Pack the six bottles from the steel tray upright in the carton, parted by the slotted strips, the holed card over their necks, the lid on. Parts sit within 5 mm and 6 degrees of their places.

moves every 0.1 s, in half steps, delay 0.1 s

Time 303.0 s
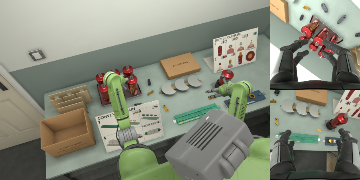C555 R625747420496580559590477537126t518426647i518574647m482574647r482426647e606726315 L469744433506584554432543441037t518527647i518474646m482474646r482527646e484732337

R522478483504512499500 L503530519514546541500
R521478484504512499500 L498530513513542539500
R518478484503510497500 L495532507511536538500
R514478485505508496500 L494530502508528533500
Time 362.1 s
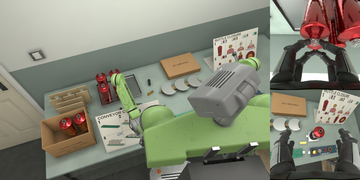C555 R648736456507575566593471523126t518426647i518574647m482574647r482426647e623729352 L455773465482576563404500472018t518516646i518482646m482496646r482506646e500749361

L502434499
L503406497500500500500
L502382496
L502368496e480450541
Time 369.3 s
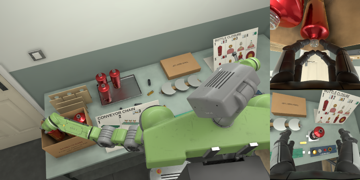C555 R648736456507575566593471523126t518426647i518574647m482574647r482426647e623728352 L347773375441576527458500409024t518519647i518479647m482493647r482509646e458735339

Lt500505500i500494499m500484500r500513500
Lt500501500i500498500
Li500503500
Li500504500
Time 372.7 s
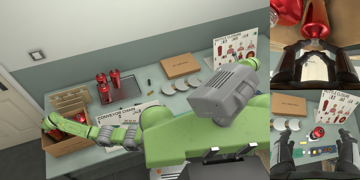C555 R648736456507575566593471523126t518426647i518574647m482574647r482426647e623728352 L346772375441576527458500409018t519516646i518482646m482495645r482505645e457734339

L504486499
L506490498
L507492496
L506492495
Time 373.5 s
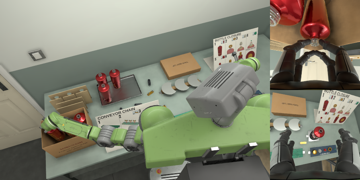C555 R648736456507575566593471523126t518426647i518574647m482574647r482426647e623728352 L347771375441576527458500409018t519516646i518482646m482495645r482505645e458735339

L505500496
L505502496
L503500497
hold
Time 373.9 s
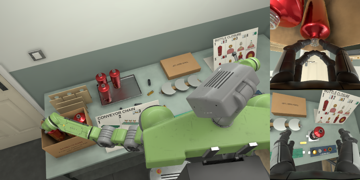C555 R648736456507575566593471523126t518426647i518574647m482574647r482426647e623728352 L347773375441576527458500409018t519516646i518482646m482495645r482505645e458735339

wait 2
L504498499t500489496i500516494m500515493r500486493
Lt500499500i500501500m500501500r500499500
L504498499501500502500t500501500i500499500m500499500r500501500
L503498497t500501500i500499500m500499500r500501500
Lt500501499i500498499m500499499r500501499
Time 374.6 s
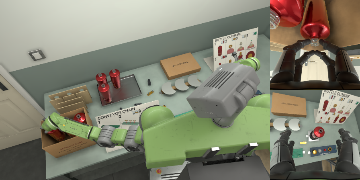C555 R648736456507575566593471523126t518426647i518574647m482574647r482426647e623728352 L347773375440575528458500409022t519518646i518480647m482493646r482507646e459735339

Lt500502499m500498499r500502499
Lt500508500i500493500m500488500r500512500
Lm500484501r500515501
Lt500504501i500497501r500513501
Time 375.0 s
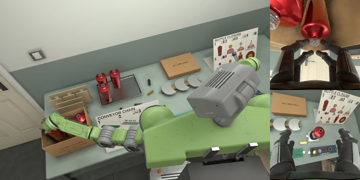C555 R648736456507575566593471523126t518426647i518574647m482574647r482426647e623728352 L347773375440575528458500409032t519524646i518476646m482487646r482514646e459735339

Lt500499500i500501500
Lt500498500
Li500502500
L503494497t500502500i500498500m500496500r500504500
L504478499
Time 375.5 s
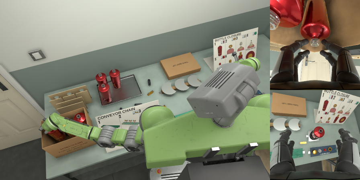C555 R648736456507575566593471523126t518426647i518574647m482574647r482426647e623728352 L347773375440575528458500409033t519524646i518475646m482477647r482523646e459735339

L505460503
L516444515500504500500
L529438530498508501500
L547452552500512500500e517508520
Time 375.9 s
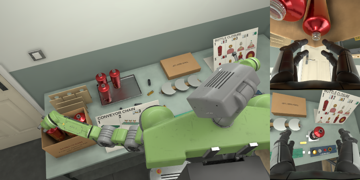C555 R648736456507575566593471523126t518426647i518574647m482574647r482426647e623728352 L348766376440575528458500409037t519527646i518473646m482473647r482527646e459734339

L562474571500514500500e525516523
L575490586500518500500e534522526
L583494595500522500500e538520528
L586500600500522500500e538520528
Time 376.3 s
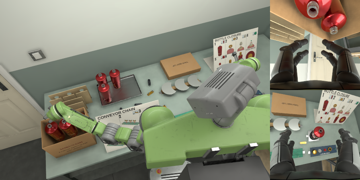C555 R648736456507575566593471523126t518426647i518574647m482574647r482426647e623729352 L360759390443575534449500414038t519527646i518473646m482473647r482527646e464737344

L586500600502522499500e536516530
L586498600502524499500e533512529
L586496600500524500500e532508531
L586500600500522500500e530506532
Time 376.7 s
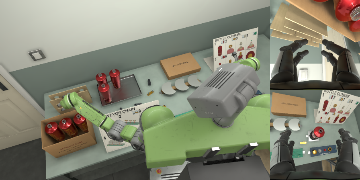C555 R648736456507575566593471523126t518426647i518574647m482574647r482426647e623729352 L377759411449575542436500423038t519527646i518473646m482473647r482527646e472741350

L586500600502522499500e529504533
L586498600502524499500e526502533
L586496600500524500500e524498534
L586498600500522500500e524494537
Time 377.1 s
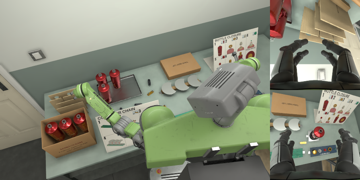C555 R648736456507575566593471523126t518426647i518574647m482574647r482426647e623729352 L395760433456575550425500434038t519527646i518473646m482473647r482527646e478742357

L587498597502522499500e523492538
L587498597502522499500e521490540
L585498598503522500500e521486543
L585498598501522502500e520482544
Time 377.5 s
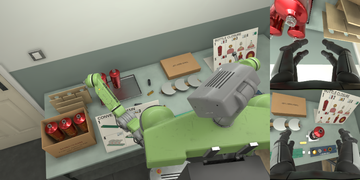C555 R648736456507575566593471523126t518426647i518574647m482574647r482426647e623729352 L414760454465575556415500447038t519527646i518473646m482473647r482527646e483740365

L585496598500524500500e518478548
Re500500503 L587496597500524500500e516478552
L583498595502522499500
L572504583503518500500
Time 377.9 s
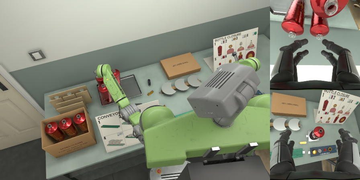C555 R648736456507575566593471523126t518426647i518574647m482574647r482426647e623729352 L431760475474575561408500461038t519527646i518473646m482473647r482527646e487736375

L560514567503516500500
L543528547501512502500
L528536529500508500500
L512526511
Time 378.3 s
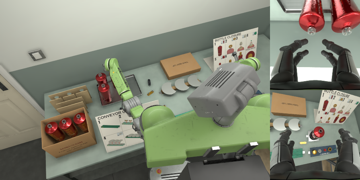C555 R648736456507575566593471523126t518426647i518574647m482574647r482426647e623729352 L445763491481575564404500472038t519527646i518473646m482473647r482527646e490732382

L503508500
L500498497
hold
hold
hold
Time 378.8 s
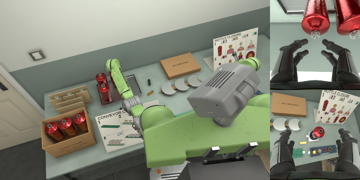C555 R648736456507575566593471523126t518426647i518574647m482574647r482426647e623729352 L446767492482575564404500474038t519527646i518473646m482473647r482527646e490732383

hold
L497498497
hold
L500498497
hold
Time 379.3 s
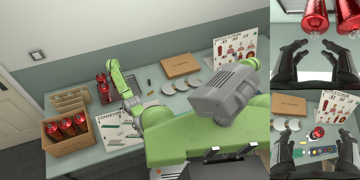C555 R648736456507575566593471523126t518426647i518574647m482574647r482426647e623729352 L446767492482575564404500474038t519527646i518473646m482473647r482527646e490732383

hold
L500512497t500496500i500505500m500505500r500495500
L500528497
L502530496t500496500i500505500m500506500
L502520496503500500500t500496500i500505500m500506500r500495500
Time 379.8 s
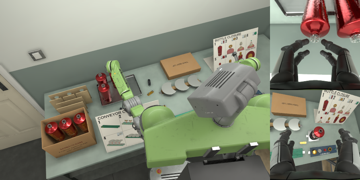C555 R648736456507575566593471523126t518426647i518574647m482574647r482426647e623729352 L446771492482575564404500474030t519523646i518477646m482477647r482523646e490732383

L500508497t500496500i500505500m500506500
L500502497t500496500i500505500m500506500r500496500
Lt500496500i500499500m500506500r500495500
Lt500501500i500499500m500506500
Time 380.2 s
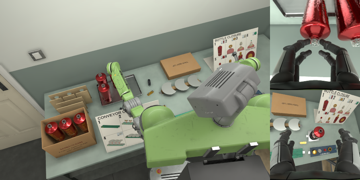C555 R648736456507575566593471523126t518426647i518574647m482574647r482426647e623729352 L446773492482574565404500474022t519519646i518481647m482484647r482519646e491734382

Lt500501500m500506500r500495500
Lm500506500r500495500
Lm500506500r500495500
Lm500506500r500495500
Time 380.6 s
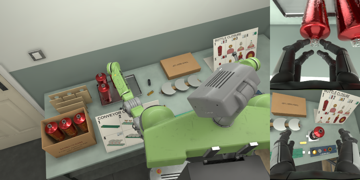C555 R648736456507575566593471523126t518426647i518574647m482574647r482426647e623729352 L446773492482574565404500474024t519519647i518479647m482491647r482513646e491734382

Lr500495500
Lr500495500
Lr500495500
Lt500495499i500507498m500508496r500494497
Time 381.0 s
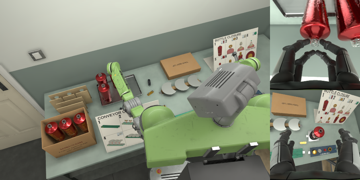C555 R648736456507575566593471523126t518426647i518574647m482574647r482426647e623729352 L446773492482574565404500474024t519519647i518479647m482494648r482508647e491734382

Lt500487496i500519493m500520490r500483491
Lt500499500i500501500m500503499r500498499
Lt500493497i500512496m500514493r500486494
Lt500485493i500523490m500524486r500476487
L500496497t500479490i500531485m500531480r500469481
L500484497i500530485
L500466497
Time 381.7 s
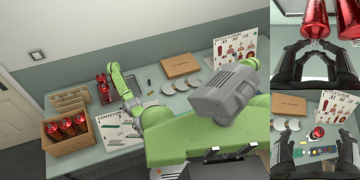C555 R648736456507575566593471523126t518426647i518574647m482574647r482426647e623729352 L446773492482574565404500474018t519517646i518482646m482496647r482506646e491734382

L502434499
L503408497
L505382496500500500500
L502370493
